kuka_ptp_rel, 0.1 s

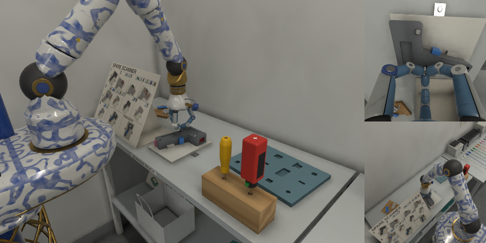R joints 17 38 15 114 -18 30 -143, 480 -33 862, 0 1 -100, -89 46 0, 5, tips 0 -12 132, 9 4 132, -8 5 133. Torso joints 574. Base. Camera -73 -743 1303, 57 71 -42, 77 -64 -5

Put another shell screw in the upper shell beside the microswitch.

PTP_REL {A1 -0.13, A2 0.31, A3 -0.11, A4 -0.06, A5 -0.13, A6 -0.25, A7 0.14}
GRIP(0.0)
